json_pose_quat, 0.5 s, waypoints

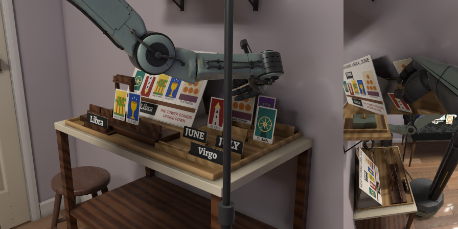R 693 244 986, -44 75 -50, 89 45 -12, 18, tips 19 37 149, 28 74 150, 5 75 150, -16 75 145. Base. Camera 93 -927 1272, 30 91 -27, 95 -32 -3
{"arm": {"position": [0.693, 0.244, 0.986], "rotation": [0.452, -0.478, -0.720, -0.218], "gripper": 0.018, "thumb": [0.019, 0.037, 0.149], "index": [0.028, 0.074, 0.150], "middle": [0.005, 0.075, 0.150], "ring": [-0.016, 0.075, 0.145]}, "base": [0.000, 0.000, 0.000]}

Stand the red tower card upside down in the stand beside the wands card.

{"arm": {"position": [0.674, 0.263, 0.941], "rotation": [0.452, -0.479, -0.720, -0.219], "gripper": 0.010, "thumb": [0.019, 0.042, 0.149], "index": [0.028, 0.070, 0.150], "middle": [0.005, 0.070, 0.150], "ring": [-0.016, 0.071, 0.145]}}
